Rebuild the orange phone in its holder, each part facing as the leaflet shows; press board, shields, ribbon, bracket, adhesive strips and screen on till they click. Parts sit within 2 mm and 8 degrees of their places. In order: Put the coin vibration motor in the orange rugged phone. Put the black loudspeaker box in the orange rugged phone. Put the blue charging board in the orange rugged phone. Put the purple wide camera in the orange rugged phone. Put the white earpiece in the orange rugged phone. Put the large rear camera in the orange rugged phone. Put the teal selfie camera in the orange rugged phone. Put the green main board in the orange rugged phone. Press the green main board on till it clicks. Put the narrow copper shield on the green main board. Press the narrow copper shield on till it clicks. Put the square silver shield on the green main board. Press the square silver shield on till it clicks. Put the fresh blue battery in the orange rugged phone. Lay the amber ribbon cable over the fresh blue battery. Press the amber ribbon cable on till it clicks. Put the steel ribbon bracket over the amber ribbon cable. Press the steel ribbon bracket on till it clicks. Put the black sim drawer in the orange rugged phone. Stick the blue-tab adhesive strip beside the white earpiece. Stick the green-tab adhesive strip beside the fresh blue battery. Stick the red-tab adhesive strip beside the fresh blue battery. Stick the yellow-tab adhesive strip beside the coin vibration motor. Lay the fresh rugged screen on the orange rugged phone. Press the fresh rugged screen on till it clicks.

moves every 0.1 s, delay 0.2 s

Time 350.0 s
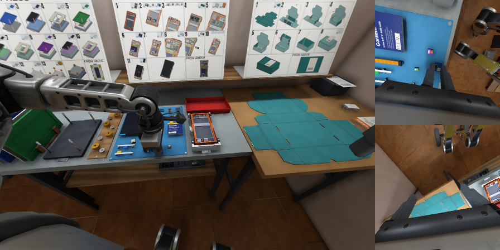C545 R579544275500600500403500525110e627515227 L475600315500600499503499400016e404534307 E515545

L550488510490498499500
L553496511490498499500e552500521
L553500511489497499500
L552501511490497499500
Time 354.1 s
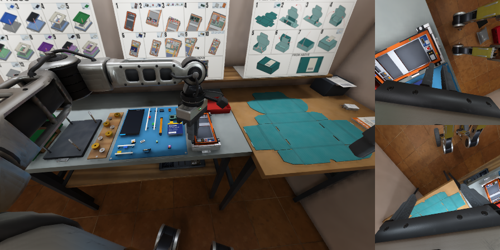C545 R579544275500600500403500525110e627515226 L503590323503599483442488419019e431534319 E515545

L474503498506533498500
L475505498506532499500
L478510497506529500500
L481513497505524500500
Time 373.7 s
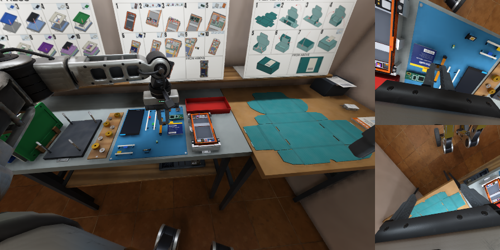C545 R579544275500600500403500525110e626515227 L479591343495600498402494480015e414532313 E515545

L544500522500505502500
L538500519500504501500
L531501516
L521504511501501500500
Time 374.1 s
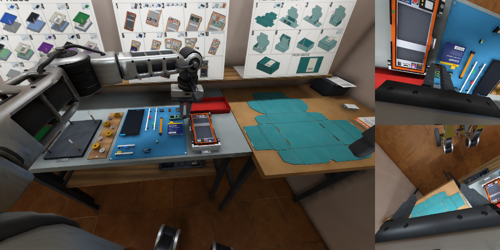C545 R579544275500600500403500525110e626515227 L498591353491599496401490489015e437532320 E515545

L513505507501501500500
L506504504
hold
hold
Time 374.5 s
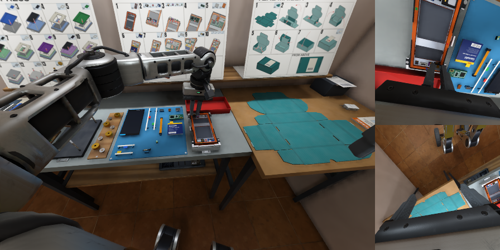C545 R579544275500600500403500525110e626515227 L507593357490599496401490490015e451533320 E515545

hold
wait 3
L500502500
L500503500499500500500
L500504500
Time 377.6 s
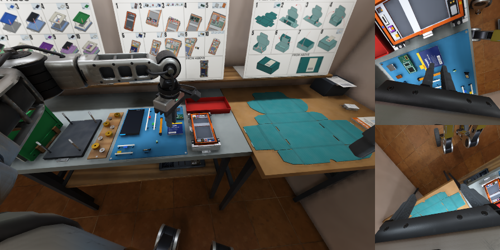C545 R579544275500600500403500525110e627515227 L483590338496600499459497409018e417531314 E515545

L478509483501470499500e475505484
L481514485500475499500e480508486
L488517490500484499500e486506490
L494516495500492500500
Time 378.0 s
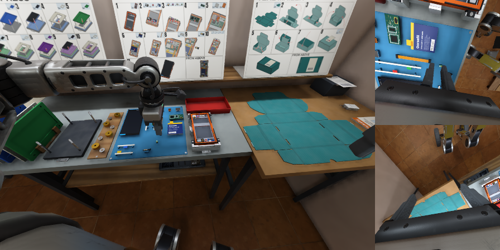C545 R579544275500600500403500525110e627515227 L472592330499600500508500400018e405533307 E515545

L498509499
L499503500
hold
hold
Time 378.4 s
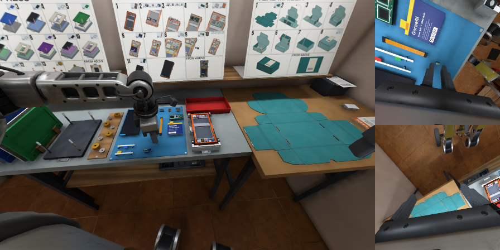C545 R579544274500600500403500525110e626515226 L469598327500600500524500403018e401535305 E515545

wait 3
L500504500
L500508500
L500508500
L500506500
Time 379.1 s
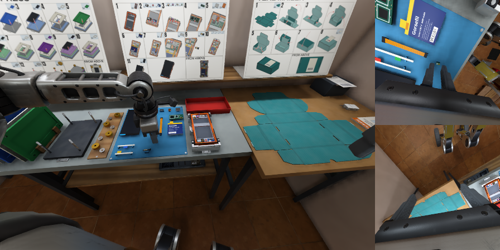C545 R579544275500600500403500525110e626515227 L469599327500600500524500403018e401535305 E515545

L500504500
L500503500
hold
hold
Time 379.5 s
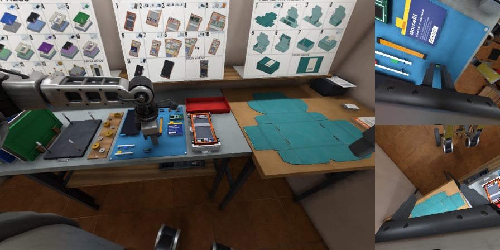C545 R579544275500600500403500525110e627515227 L469602327500600500524500403018e401536305 E515545

hold
L500499500500500500497
hold
L500500500500500500497
hold
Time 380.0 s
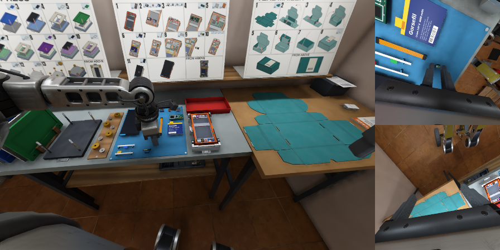C545 R579544275500600500403500525110e627515227 L469602327500600500524500403015e401537305 E515545

L500500500500500500497
hold
hold
hold
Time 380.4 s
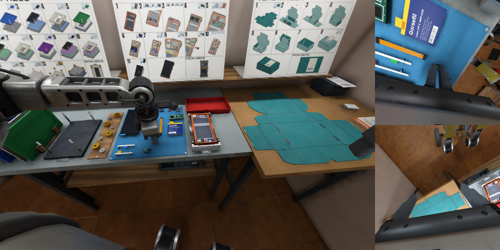C545 R579544275500600500403500525110e627515227 L469602327500600500524500403009e401537305 E515545

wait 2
L503487502501500500500
L508474505502501500500
L521473512504503500500
L534479521506504500500
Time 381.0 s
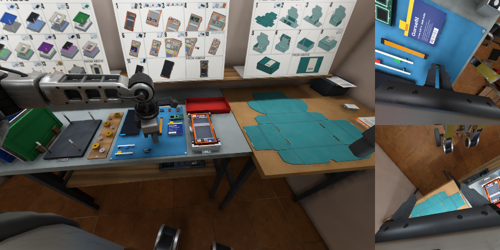C545 R579544275500600500403500525110e627515226 L470598328500600501524501403010e402536305 E515545

L543488527507504500500
L545496528508504500500
L546500529509504500500e544496518
L546501529509504500500
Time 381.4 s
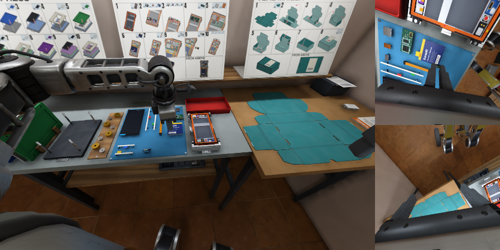C545 R579544275500600500403500525110e626515227 L485591338500600510518510402010e413533312 E515545

L546500529509505500500
L544501528508505500500
L539501525506503500500
L532502521505502500500
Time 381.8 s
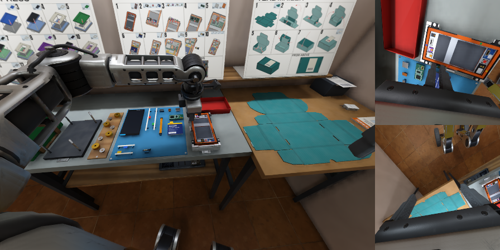C545 R579544275500600500403500525110e626515227 L506591350500597522512522403010e433532319 E515545

L521506514
L511509507
L504507503501500500500
hold
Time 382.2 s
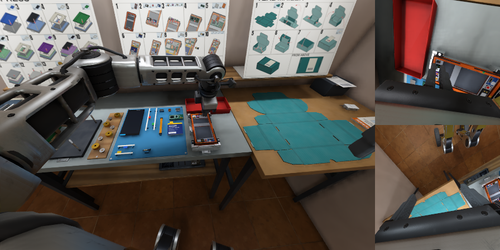C545 R579544275500600500403500525110e626515227 L518592358501596527509527404010e448533320 E515545

hold
hold
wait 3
L500502500
L500504500
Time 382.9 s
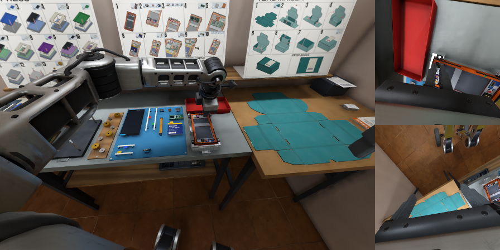C545 R579544275500600500403500525110e627515226 L518594358501596528509528404010e450534320 E515545

L500504500
L500503500
hold
hold
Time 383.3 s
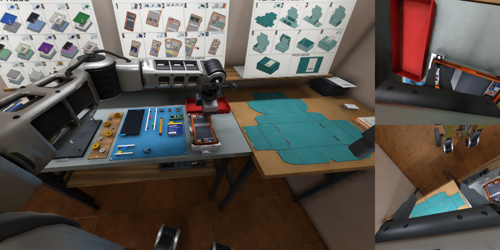C545 R579544275500600500403500525110e627515226 L518595358501596528509528404010e450534320 E515545

hold
L499500501
hold
hold
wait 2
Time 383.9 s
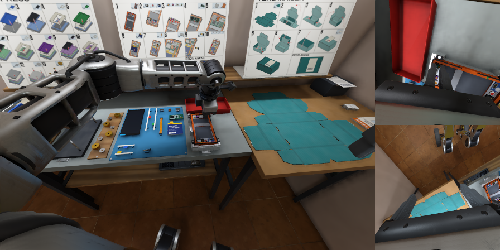C545 R579544275500600500403500525110e627515226 L518595359501596528509528404010e450535320 E515545

L500500500499500500503
hold
L501500500500500500500
hold
L500500500
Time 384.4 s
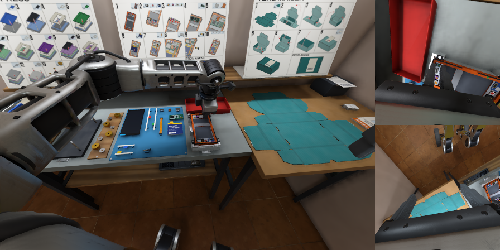C545 R579544275500600500403500525110e627515226 L518595359501596527509527404013e450535320 E515545

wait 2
L500496500
L497491500499500500524
L483490502496500500500
L467492504493500500500
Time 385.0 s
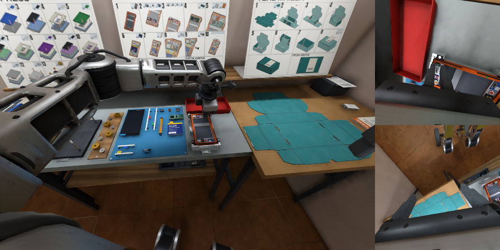C545 R579544275500600500403500525110e626515226 L518594359501596527509527404014e450534320 E515545

L455495506489500500500
L451500506486500501500
L455506506486499501500
L463511504489499500500
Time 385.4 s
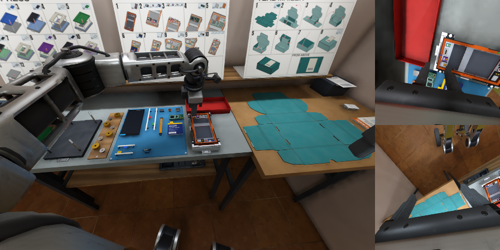C545 R579544275500600500403500525110e627515226 L502591361501599515509514401037e440533320 E515545

L477514503493500500500
L490514502
L497509500499500501500
L499503500
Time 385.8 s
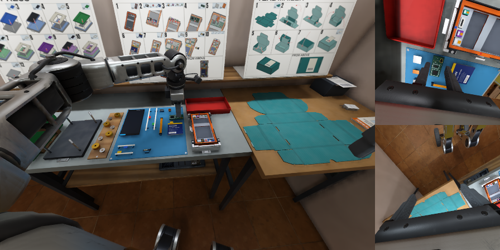C545 R579544275500600500403500525110e627515226 L489596362501600500509500400037e431535319 E515545

hold
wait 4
L500504500
L500508500
L500508500
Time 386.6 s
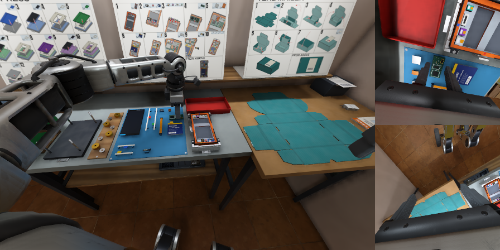C545 R579544275500600500403500525110e627515226 L488598362500600500510500400037e431537319 E515545

L500506500
L500504500
L500503500
hold
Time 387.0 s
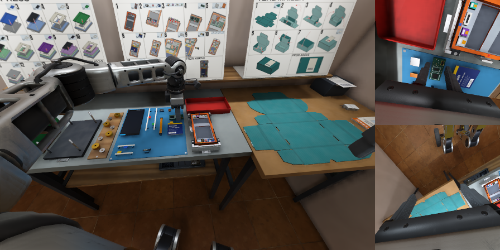C545 R579544275500600500403500525110e627515226 L488600362500600500510500400037e432538319 E515545

hold
hold
L500500500500501500497
hold
L499500500500500500497
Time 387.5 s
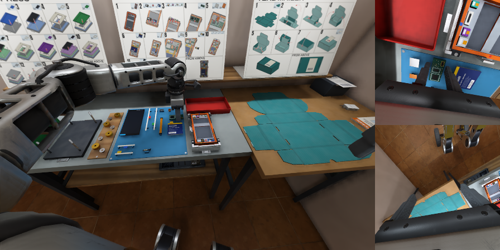C545 R579544275500600500403500525110e627515226 L488601362500600500510500400037e432538319 E515545

hold
L500500500500500500497
hold
L500500500500500500497
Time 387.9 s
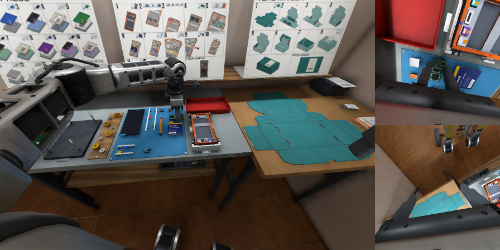C545 R579544275500600500403500525110e627515226 L488601362500600500509500400031e432538318 E515545

hold
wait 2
L503487499
L508475497
L521473491501500500500
